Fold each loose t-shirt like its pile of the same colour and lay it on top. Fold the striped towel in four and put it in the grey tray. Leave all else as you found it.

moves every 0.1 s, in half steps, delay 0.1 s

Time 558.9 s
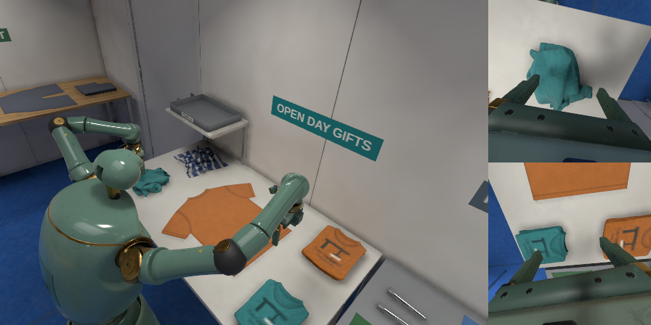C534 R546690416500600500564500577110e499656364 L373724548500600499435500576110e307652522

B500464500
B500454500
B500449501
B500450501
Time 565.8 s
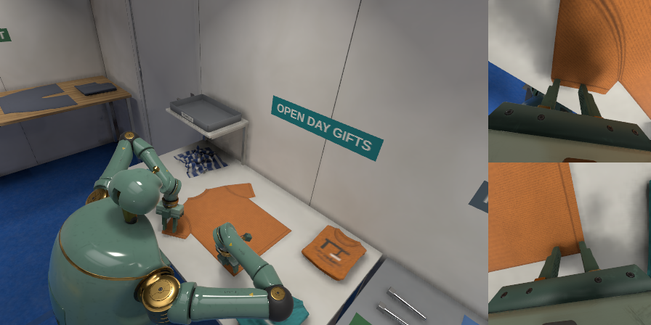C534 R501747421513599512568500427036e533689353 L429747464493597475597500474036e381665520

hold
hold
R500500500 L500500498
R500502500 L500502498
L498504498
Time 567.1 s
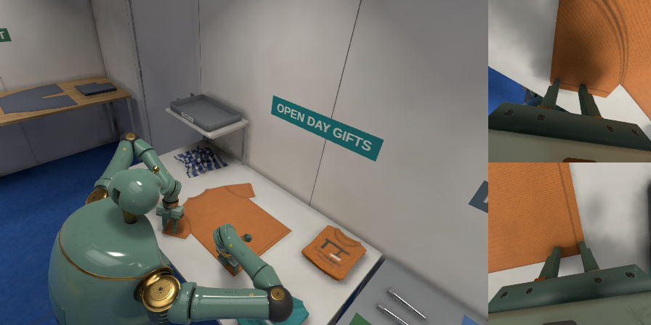C534 R501748421513598512568500427036e533689353 L429749464493597475597500474036e382666520

R498502498
L498502500
hold
R500498500
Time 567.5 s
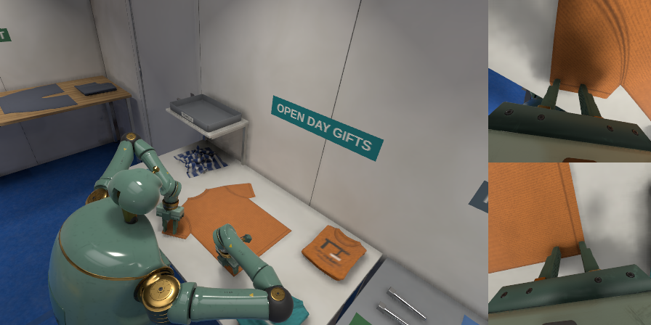C534 R501748420513598512568500427036e533690353 L429750464493597475597500474036e382666521

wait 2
R500500500
R500502500 L500502498
hold
R498502498
L498504500
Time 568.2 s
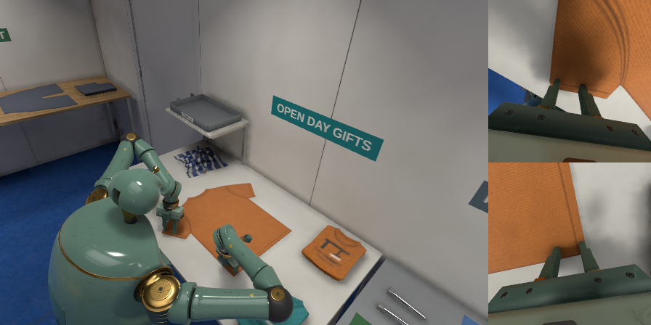C534 R501749420513598512568500427036e533690353 L429750464493597476597500474036e382666521

R500500500500498500495 L498504500500500500495
R498502502
R496502502500500500495 L500502500500500500490
R496502502
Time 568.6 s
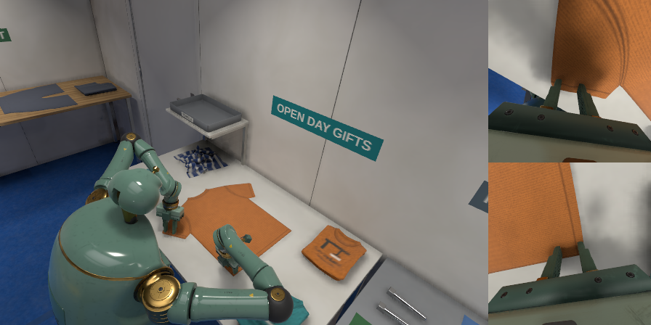C534 R501749421513598512569500428031e533690353 L429750464493597476597500474031e382666521

R497502504500500500494 L500504498500500500494
R497502504
R497502504500500500495 L498504500500500500495
R496502502
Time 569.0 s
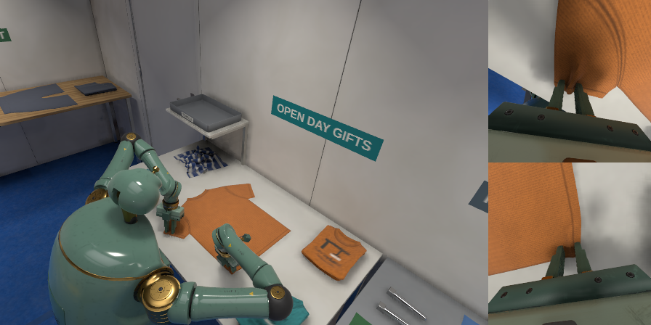C534 R500749421513598512569500427020e533690354 L429750464493597476597500474020e383666521

R496502502500500500495 L500502500500500500495
R495502505
R497504504500500502497 L500504498500500500497
R497502504
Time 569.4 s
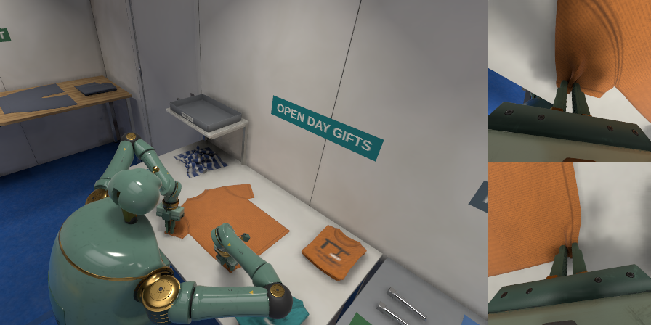C534 R499749422513598512569500427011e533690355 L429750464494597476597500474011e383666521

R496502502500500500495 L498504498498500500495
R497502504
R497502504 L498502500
hold
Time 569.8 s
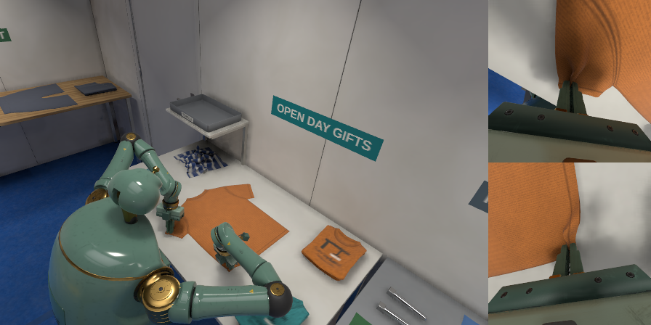C534 R498749423513599512569500428004e533690357 L429750464494597475597500474003e382667521

R498502500
L498504500
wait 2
R500498500498502502500 L500494500500502502500
R500492500497502504500 L500480500502504502500
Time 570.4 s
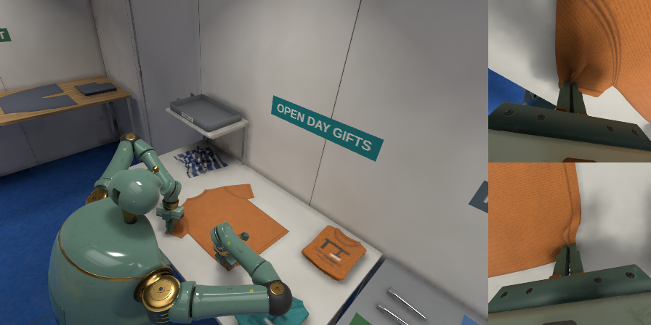C534 R498749423513598512569500428004e533690357 L429750464494597475597500474003e382667521

R500484502497502504500 L502466502502508500500
R502476502495500507500 L504456503500510500500
R504476503493500507500 L509452509500510500500
R507476505491500509500 L514450514500510500500
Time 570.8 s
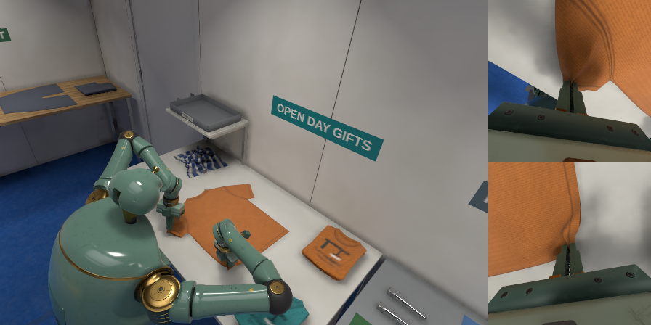C534 R498746423509599509568500427004e533689357 L430743465492597476595500469003e381662519

R507478507491500509500 L518450518500512500500
R507478509493500507500 L523454521500512500500
R511480511493500507500 L527460525500512500500
R511482511493502507500 L530462529502512500500e510494497
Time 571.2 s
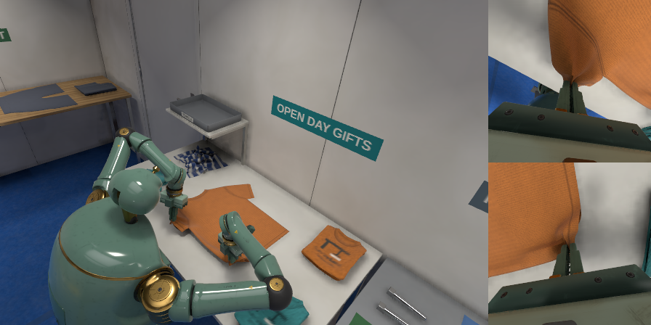C534 R500741425503600503568500427004e532686359 L434733469491597477592500462003e380658517

R514484512493502509500 L532466530502512500500
R514486512493500509500 L534470532500510498500
R514488512493500507500 L536474534500510498500
R514490512493500507500 L537478536502510498500
